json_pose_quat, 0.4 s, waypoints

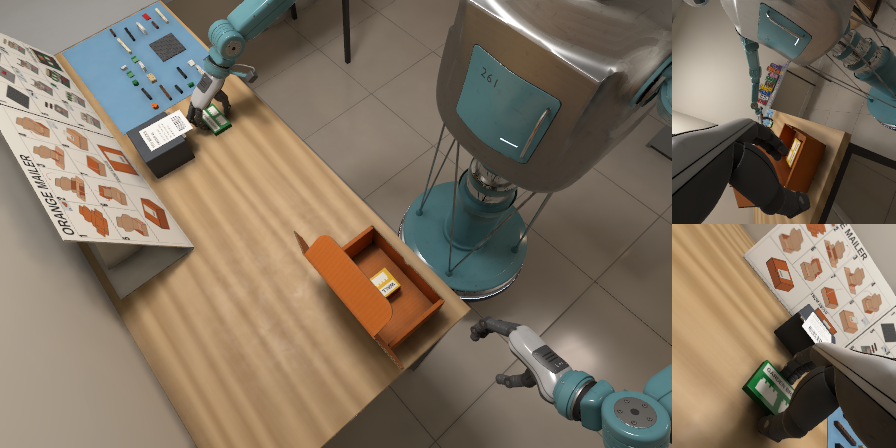R 536 -568 15, 0 -11 -99, 100 1 0, 59, tips 15 9 124, 21 83 125, 4 84 125. L 485 314 153, 29 -31 -91, 30 93 -22, 60, tips 15 -9 124, 21 -84 126, 4 -85 125. Base. Camera 728 265 892, -24 -38 -89, -77 63 -6
{"right": {"position": [0.536, -0.568, 0.015], "rotation": [0.039, 0.703, 0.710, -0.040], "gripper": 0.059, "thumb": [0.015, 0.009, 0.124], "index": [0.021, 0.083, 0.125], "middle": [0.004, 0.084, 0.125]}, "left": {"position": [0.485, 0.314, 0.153], "rotation": [0.166, 0.132, 0.968, -0.135], "gripper": 0.060, "thumb": [0.015, -0.009, 0.124], "index": [0.021, -0.084, 0.126], "middle": [0.004, -0.085, 0.125]}, "base": [0.000, 0.000, 0.000]}

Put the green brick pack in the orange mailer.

{"right": {"position": [0.536, -0.568, 0.016], "gripper": 0.046, "thumb": [0.015, 0.016, 0.124], "index": [0.021, 0.075, 0.125], "middle": [0.004, 0.076, 0.125]}, "left": {"rotation": [0.164, 0.129, 0.969, -0.132], "thumb": [0.015, -0.009, 0.125], "index": [0.021, -0.085, 0.126], "middle": [0.004, -0.084, 0.125]}}
